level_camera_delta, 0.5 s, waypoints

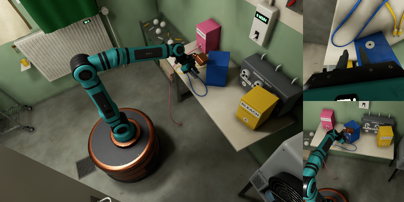R 113 993 884, 52 82 -24, 43 -1 90, 33. Base. Camera 1888, -15 80 57, 98 19 0

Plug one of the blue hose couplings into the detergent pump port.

R500490541503428497500 B500500500
